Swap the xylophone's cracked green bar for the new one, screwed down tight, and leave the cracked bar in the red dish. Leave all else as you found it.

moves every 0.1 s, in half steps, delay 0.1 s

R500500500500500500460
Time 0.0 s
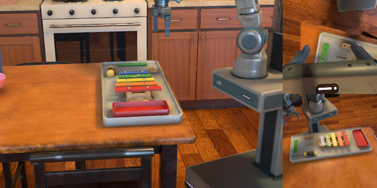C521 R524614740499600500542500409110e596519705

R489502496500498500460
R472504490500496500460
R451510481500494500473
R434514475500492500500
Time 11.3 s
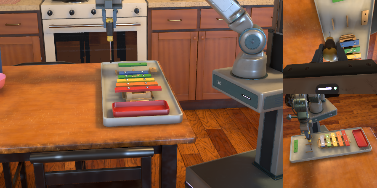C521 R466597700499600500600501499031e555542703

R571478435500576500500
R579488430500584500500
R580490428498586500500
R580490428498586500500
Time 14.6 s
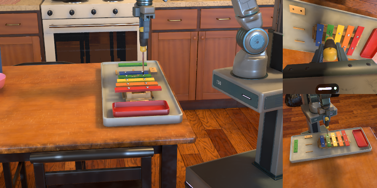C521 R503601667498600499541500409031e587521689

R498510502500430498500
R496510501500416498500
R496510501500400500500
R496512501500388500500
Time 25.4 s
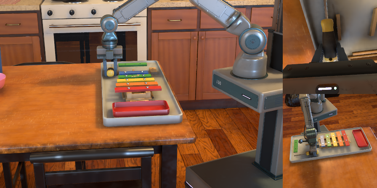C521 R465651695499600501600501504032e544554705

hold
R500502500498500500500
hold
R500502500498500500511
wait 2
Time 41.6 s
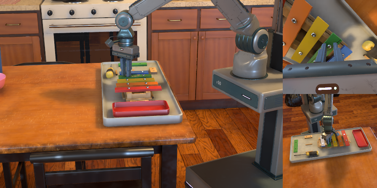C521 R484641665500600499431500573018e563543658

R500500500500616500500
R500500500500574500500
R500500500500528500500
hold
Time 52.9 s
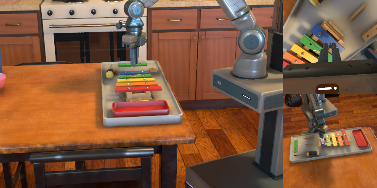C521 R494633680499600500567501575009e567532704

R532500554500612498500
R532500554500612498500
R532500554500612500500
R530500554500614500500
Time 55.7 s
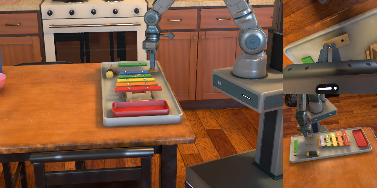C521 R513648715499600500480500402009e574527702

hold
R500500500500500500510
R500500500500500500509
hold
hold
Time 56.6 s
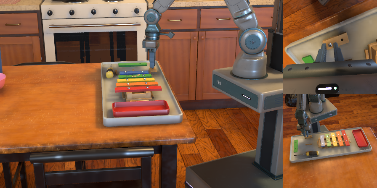C521 R513647715499600500480500402018e575526702

R494432471500544500500
R489460449500580500500
R484488432500604498500
R483498428500614500500
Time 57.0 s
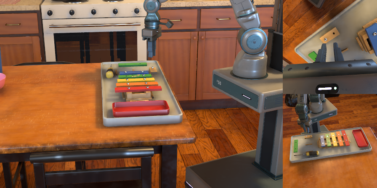C521 R512633709499600500450499413019e582523697

R485500427500616500500
R485502427500616500500
R483502428500614500500
R483502428498614500500
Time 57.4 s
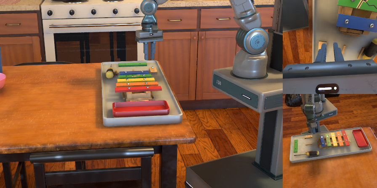C521 R508633694499600500403499477019e580524688

R485500427498616500500
R485502427500616500500
R486502429500616500500
R486504431500614500500e493514453
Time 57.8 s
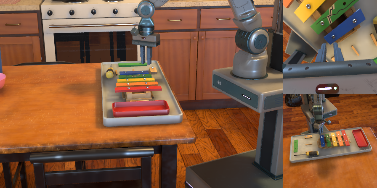C521 R505633681500600499412500548019e578526678

R486512443500606502500e492516457
R491524465500592500500e491520453
R496524484500564500500e494518456
R499512494500530500500e498510474
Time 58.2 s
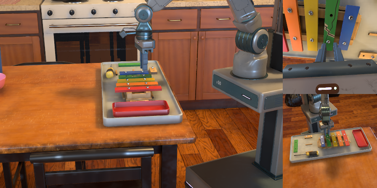C521 R503635667499600499471500596018e576530668

hold
hold
hold
R500508502
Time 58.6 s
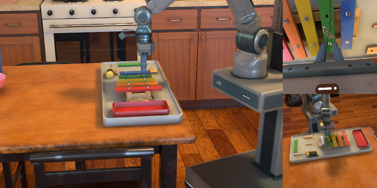C521 R502637666499600499492501600018e576531665

R500516502e494506489
R500520500e493510483
R500516500e494510485
R500510502
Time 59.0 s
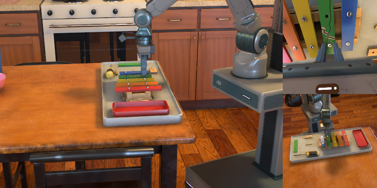C521 R502640666499600499491501600018e575532663

R500502500500500500481
hold
hold
hold
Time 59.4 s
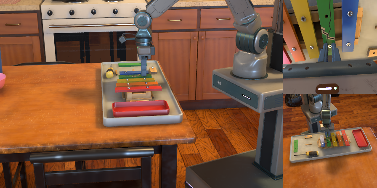C521 R502641666500600499491501600009e575533662

R500500500500492500500
R500500500500450500500
R500500500500406500500
R500500500500382500500
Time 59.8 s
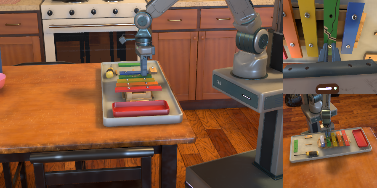C521 R502641667500600499478500597009e574532663

R500500500500378500500
R500500498500376500500
R500500498500376500500
R500500498500376498500
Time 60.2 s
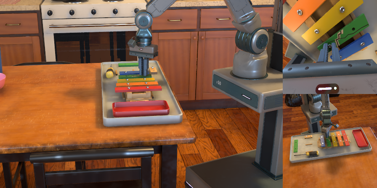C521 R502641667499600500407499536009e573531670

R500500498498376498500
R502500498498376498500
R502500498500376500500
R502500500500376500500
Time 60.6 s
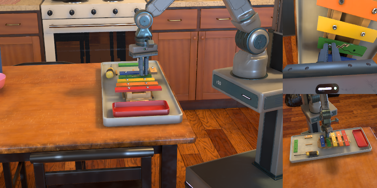C521 R502641667499600499408499460009e572530677

R502500500500376500500
R502500500500378498500
R502500500500378498500
R502500500500376498500
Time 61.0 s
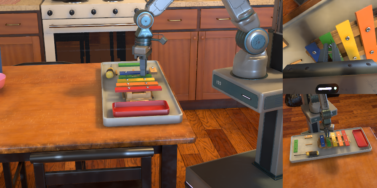C521 R502641667499600500484499401009e571529683

R502500500500376500500
R502500500500376500500
R502500500500376500500
R502500500500376500500
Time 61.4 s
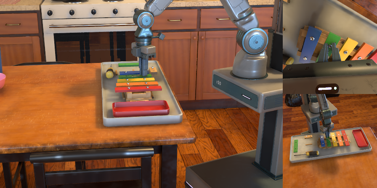C521 R502641667499600499567500426009e569530689

R502500500500376500500
R502500500500376500500
R502500500500378500500
R502500500500378500500e488510540
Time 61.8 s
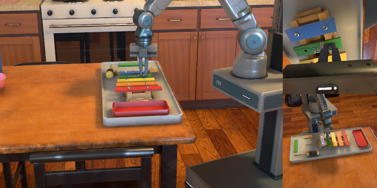C521 R502641667499600499600501495009e568531695

R500500500500376500500
R500500500500376500500
R500500500500384500500
R500500500500426500500
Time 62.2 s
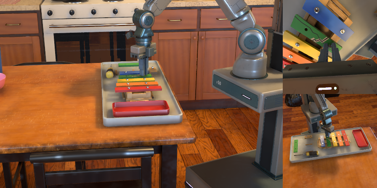C521 R502641667499600500559501581009e565533703

R500500500500480500510
R500500500500544500509
R500500500500594500500
R500500500500620500500
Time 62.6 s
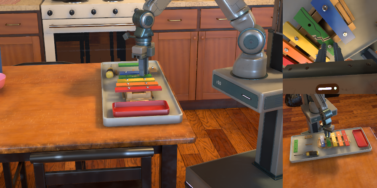C521 R502641667499600500559500581018e565533704

R500500500500624500500
R500500500500624500500
R500500500500624500500
R500500500500624500500
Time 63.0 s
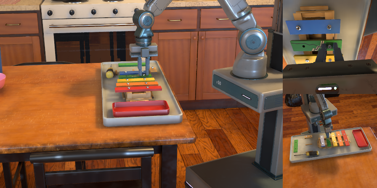C521 R502641667499600500600501505018e567531697

R500500500500624500500
R500500500500624500500
R500500500500624500500
R500500500500622500500
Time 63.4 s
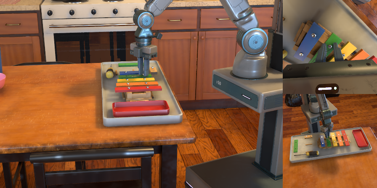C521 R502641667499600500574500433018e569530690

R500500500500622500500
R500500500500624500500
R500500500500624500500
R500500500500624500500e505500479
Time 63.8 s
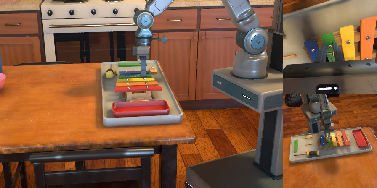C521 R502641667499600500484499401018e571529683

R500500500500624500500
R500500500500624500500
R500500500500622500500
R500500500500622500500
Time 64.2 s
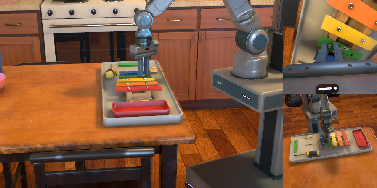C521 R502641666499600500413499451018e572530678

R500500502500624500500
R500500500500624500500
R500500500500624500500
R500500500500624502500
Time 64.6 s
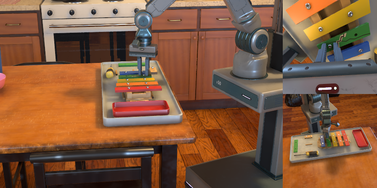C521 R502641666500600499407500537018e573531671

R500500500500624502500
R502500500500622500500
R500500500500614500500
R500500500500574500500
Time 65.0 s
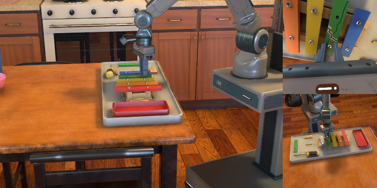C521 R502641666499600499469501595018e574532664

R500500500500530500500
hold
hold
R500500500500450500482
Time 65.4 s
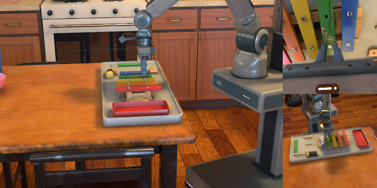C521 R502641666499600499492501600018e575533661

R500500500500400500500
R500500500500376500500
R500500500500376500500
R500500500500376500500
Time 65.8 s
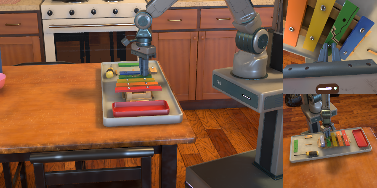C521 R502641666499600500431500573010e574532666

R500500500500376500500
R500498500500376500500
R500498500500376500500
R500498500500376500500
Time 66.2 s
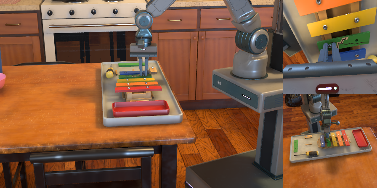C521 R502641667499600500400499492010e573530673

R500498500500376498500
R502498500500378498500
R502498500500378500500
R502498500500376500500
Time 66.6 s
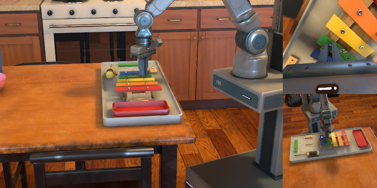C521 R502641667499600500443499418010e571530679

R502498500500376500500
R502498500500376498500
R502498500500376500500
R502498502500376500500
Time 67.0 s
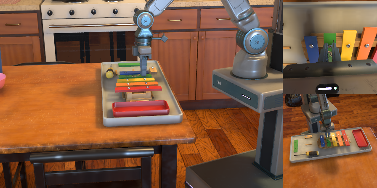C521 R502641666499600499529500404010e570529685

R502498502500376500500
R502498502502376500500
R502498502502378500500
R502498502502378500500
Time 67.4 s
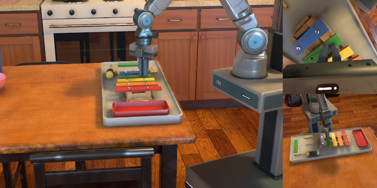C521 R502641666499600499593501462010e569530691

R500498502500376500500
R500498502500376500500
R500498502500376500500
R500498500500376500500
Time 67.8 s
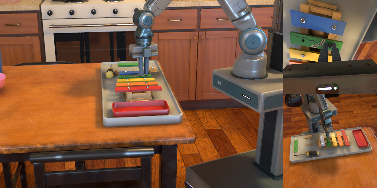C521 R502641667499600500588501548010e567531698

R500498500500384500500
R500498500500426500500
R500498500500480500510
R500500500500546500508
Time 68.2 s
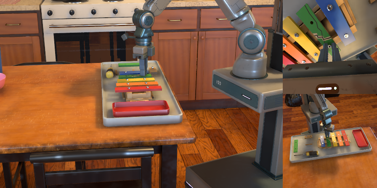C521 R502641667499600500540500592010e565533704

R500500500500596500500
R500500498500618500500
R500500500500622500500
R502500500500624500500
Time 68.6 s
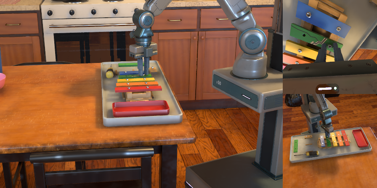C521 R502641667499600500582501557018e567532699

R502500500500624500500
R500500500500624500500
R500500502500624500500e504496475
R500500500500624500500
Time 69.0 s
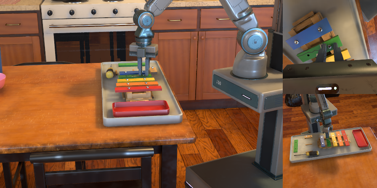C521 R502641667499600499592501461018e569530692

R500500500500624500500
R500500500500624500500
R500500500500624500500
R500500500500622500500
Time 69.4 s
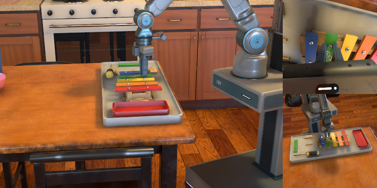C521 R502641667499600500528500404018e570529686

R500500500500622500500
R500500500500624500500
R500500500500624500500
R500500500500624500500
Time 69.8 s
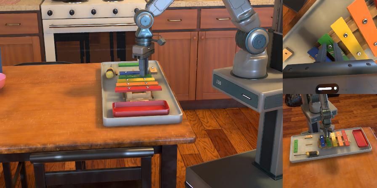C521 R502641666499600500443499418018e571529680

R500500502498624500500
R500500502498624500500
R500500500500622500500
R500500498500622500500
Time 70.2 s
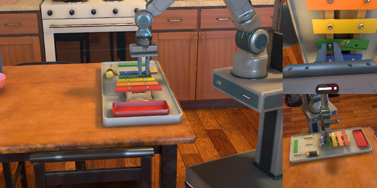C521 R502641667499600499402499482018e573530673

R500500500500624500500e506506473
R500500502500624500500
R500500500500624500500
R500500498500624500500
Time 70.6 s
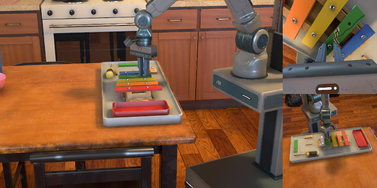C521 R502641667499600499432500573018e574531667

R500500500500616500500
R500500500500574500500
hold
hold
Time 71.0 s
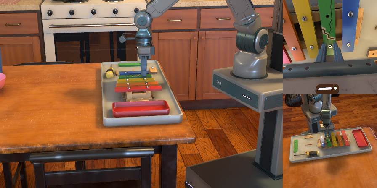C521 R502641666499600499491501600018e575533660

hold
R500500502500450500482
R498500502500402500500
R498500502500378500500
